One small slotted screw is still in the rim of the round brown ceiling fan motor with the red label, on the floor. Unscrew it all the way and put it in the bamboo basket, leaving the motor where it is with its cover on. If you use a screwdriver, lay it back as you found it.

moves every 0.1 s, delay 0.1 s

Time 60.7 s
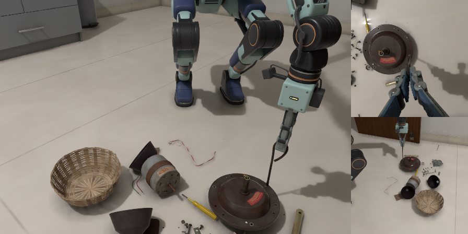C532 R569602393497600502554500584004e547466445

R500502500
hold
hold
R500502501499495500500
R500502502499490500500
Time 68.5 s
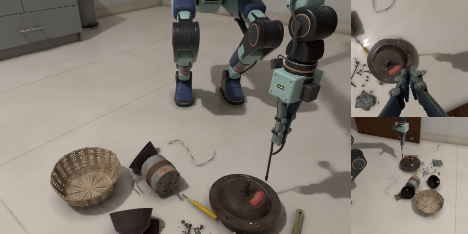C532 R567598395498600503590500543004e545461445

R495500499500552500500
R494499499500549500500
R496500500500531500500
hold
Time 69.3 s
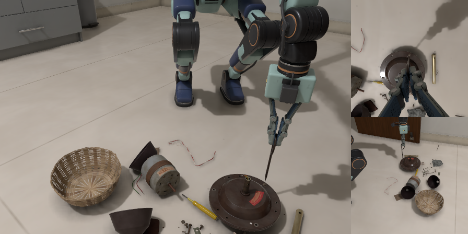C532 R564598394501600504594500466004e548460445

R497500502501540499500e498497500
R497500503500540500500
R499500504500540500500
R499500505500540500500
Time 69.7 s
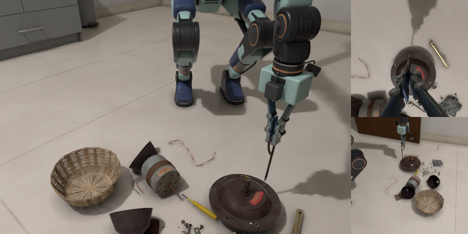C532 R563598395504600503558500419004e549458445

R500500506500540500500
R500500505500537500500
R500500502500523500500
R499500501
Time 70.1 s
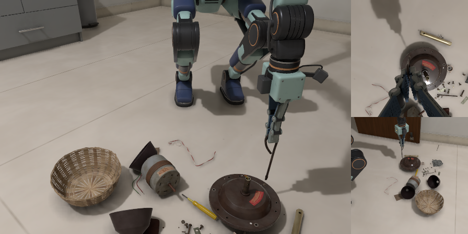C532 R563598397506600500506500400004e553455445

hold
R501500500500500500500
R501500500
hold
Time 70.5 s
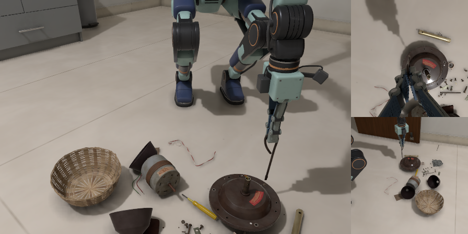C532 R563598397505600500503500400004e553455446

R500504500
R501507500
R501508500
R500505499
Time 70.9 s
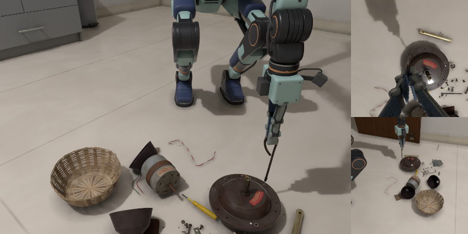C532 R563601398505600500503500400004e553457445

R500504500
R500504500
R500503500
R500503500
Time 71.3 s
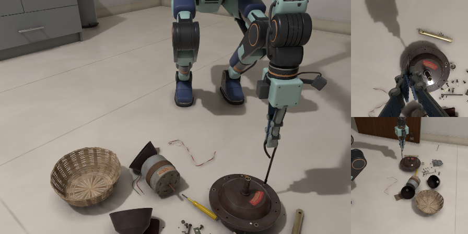C532 R563602397505600500503500400004e554459445

hold
hold
hold
R500502500500492500500
R500502499500485500500
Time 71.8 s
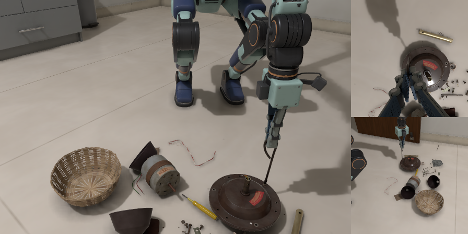C532 R563602397505600500504500400004e554459445

R500502498500482500500
R500501498500481500500
R500501498500479500500
R500501499500481500500
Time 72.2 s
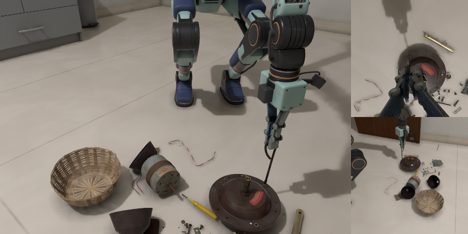C532 R563603396505600502530500405004e552461445

R500501499500489500500
hold
hold
hold
R501501499499484500500
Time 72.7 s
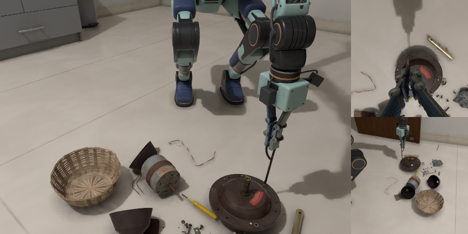C532 R563603396505600503543500410004e551462445

R502501498499468500500
R503501497500460500500
R504501497500456500500
R504501498500454500500
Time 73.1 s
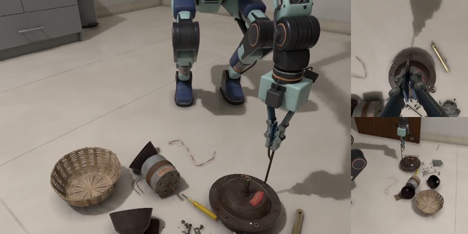C532 R564603395504600504574500433004e549463445

R504502498500454500500
R504502499500457500500
R504501500500463500500e496503500
R503501500499478500500e495502499
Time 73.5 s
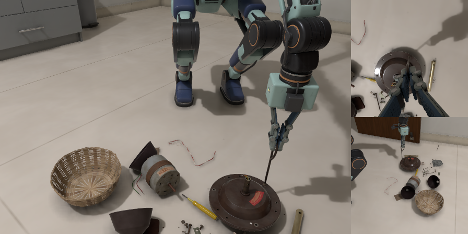C532 R566603394500600506600500494004e548466445

hold
hold
R500501500
R500501500500497499500
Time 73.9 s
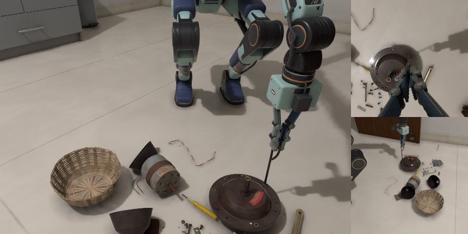C532 R566603394499600505599501513004e547467445

R501501501500479500500
R503501503500460500500
R504501504500451500500
R503501504501449500500
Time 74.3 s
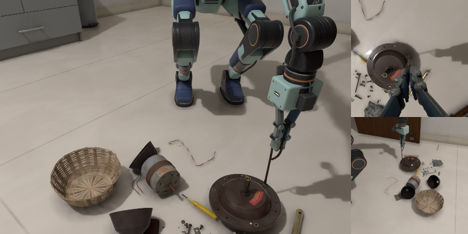C532 R567603395497600504590500543004e547466445

R503501504501448500500
R502501505501450500500
R501501505501450500500
R500501505500450500500
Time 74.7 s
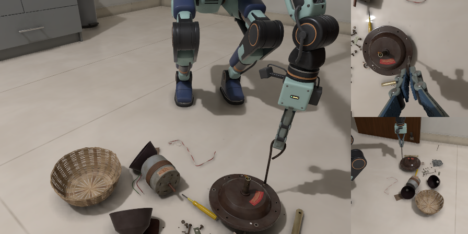C532 R569603396495600502535500594004e545465445

R499501506500449500500
R499501505501449500500
R498501505501449500500
R497501505501449500500
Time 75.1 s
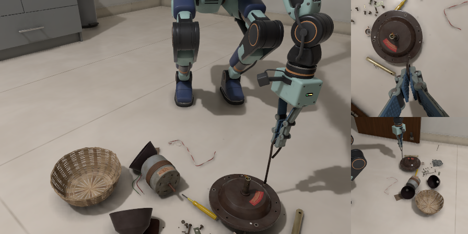C532 R569603398495600498461500592004e541463445

R496501504500449500500
R495501503501450500500e476505502
R495502502501450500500e475507503
R494502501501449500500
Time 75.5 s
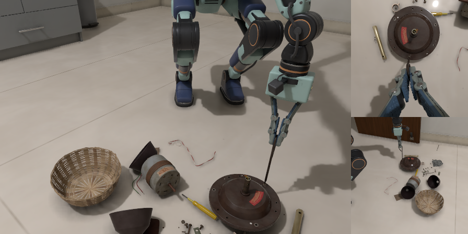C532 R567603400497600495408500540004e533463445

R495502500501449500500
R495502500501453500500
R497502500501471500500
hold
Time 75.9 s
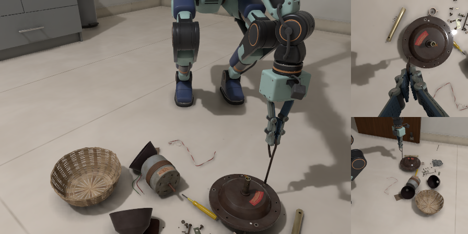C532 R565603400501600495406499467004e525466446

R500502501500499500500
hold
hold
R500499501
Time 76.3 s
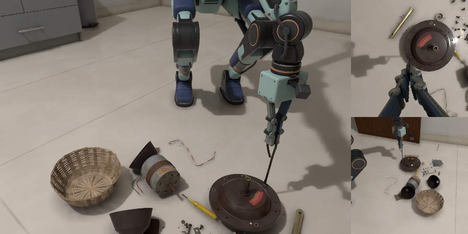C532 R565603400502600495409500458004e524466447

R500496501500504500500
R502495501501524500500
R504496500501545500500
R505497499500554500500e518492497
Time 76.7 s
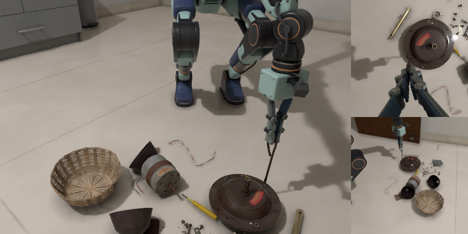C532 R565601400501600495404500472004e525465446

R505497499499555501500e519493497
R505497498499557501500e521493498
R505497497500557500500e521496498
R504496495500556500500e519497499
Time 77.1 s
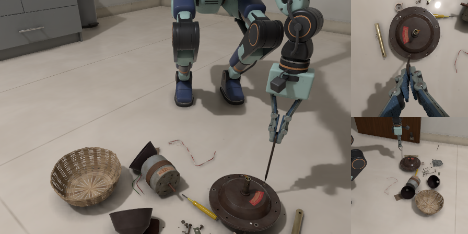C532 R567601400497600496414500552004e534462445

R503499496500556500500e517501499
R502497494499556500500e515498500
R501497495499556500500e513499500
R500498495500556500500e511502500
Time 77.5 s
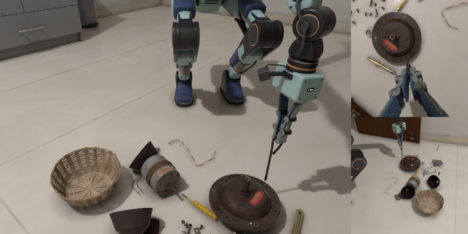C532 R569599398495600499481500598004e541461445

R498498495500557500500e510502500
R498499496500555500500e507503500
R497499496499556501500e505502500
R495500497500555500500e504501500
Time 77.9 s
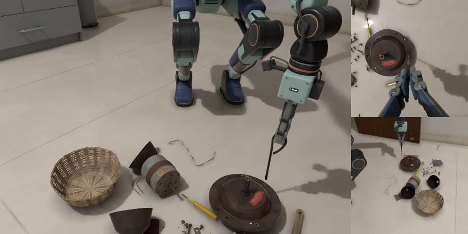C532 R568598396496600503561500579004e545462445

R495499497500556500500e504500500
R495499498499555500500
R495501500499556500500
R494500501500555500500
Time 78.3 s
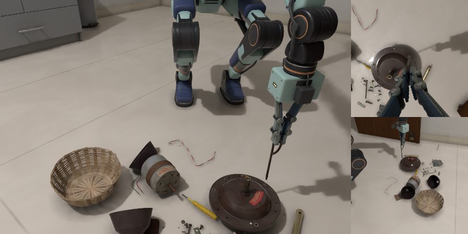C532 R566598395500600505600500507004e547461445

R495499502500555500500
R496500503500557500500
R496500504500557500500
R497500505500555500500
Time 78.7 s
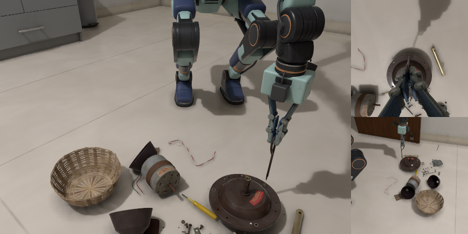C532 R564598396504600504571500430004e549458445

R498499505500556501500
R499499505500556501500
R500500505500555500500
R502500505500556500500
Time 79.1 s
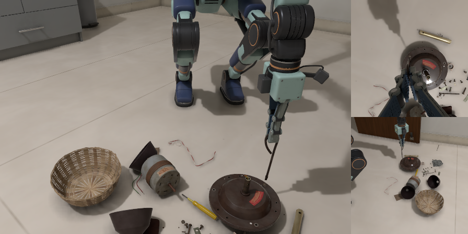C532 R563598398505600500495500400004e555455446

R503499504500556500500
R504499503500555501500
R504500504500552501500
R503500502500533500500
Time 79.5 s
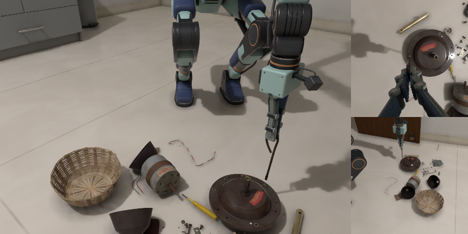C532 R564598399503600496423500437004e565453448

R501500501500512500500
Re496499499
hold
hold
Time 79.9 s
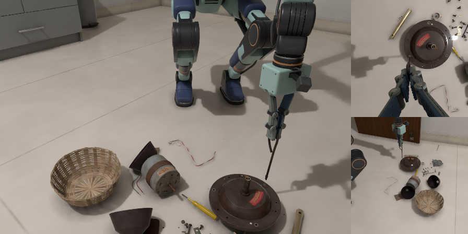C532 R565598400502600496407500462004e569454449

R500504499
R499509498
R499509499
R500506500
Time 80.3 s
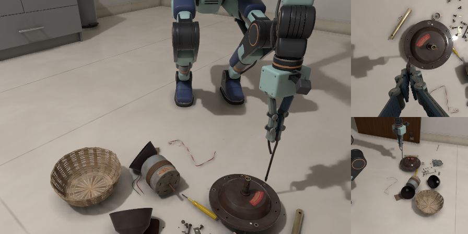C532 R565600400502600496407500462004e568456449

R500504500
R500503500
hold
R501501501
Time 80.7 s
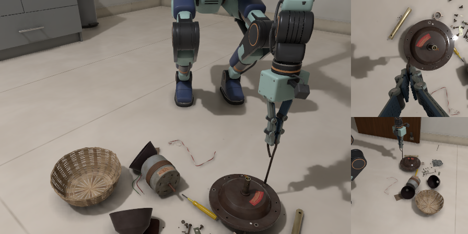C532 R565602400502600496407500462004e568457449

hold
R500502500
hold
hold
